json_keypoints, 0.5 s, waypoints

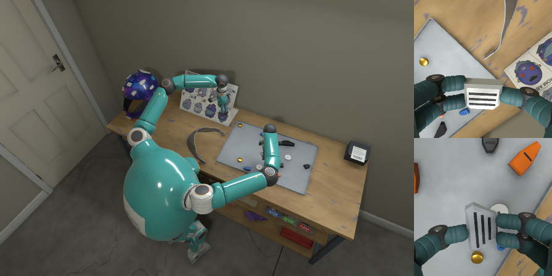R 585 -198 907, 0 0 -100, -72 -69 0, 28, tips 0 -24 129, 12 21 130, -12 21 130. L 557 137 1074, 0 0 -100, 48 87 0, 32, tips 0 25 129, 12 -25 130, -12 -25 130. Base. Camera -241 -621 2211, 41 47 -79, 71 -70 -5
{"right": {"points": [584.5, -197.9, 1027.0, 602.1, -181.7, 907.0, 567.6, -214.8, 907.0], "thumb": [0.0, -23.5, 128.9], "index": [11.5, 21.3, 130.4], "middle": [-11.5, 21.3, 130.4]}, "left": {"points": [557.0, 136.5, 1193.7, 570.0, 159.6, 1073.8, 544.6, 113.8, 1073.6], "thumb": [0.0, 24.9, 128.6], "index": [11.5, -24.6, 130.4], "middle": [-11.5, -24.6, 130.4]}, "base": [0.0, 0.0, 0.000]}

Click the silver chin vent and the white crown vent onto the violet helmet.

{"right": {"points": [583.6, -197.6, 1027.5, 596.0, -186.6, 907.6, 572.1, -209.5, 907.5], "thumb": [0.0, -11.0, 122.2], "index": [11.5, 9.9, 125.0], "middle": [-11.5, 9.9, 125.3]}, "left": {"points": [555.9, 136.8, 1194.1, 565.6, 153.6, 1074.2, 547.2, 120.4, 1074.1], "thumb": [0.0, 12.1, 121.8], "index": [11.5, -13.4, 126.6], "middle": [-11.5, -13.4, 126.6]}, "base": [-34.6, 46.3, -0.039]}
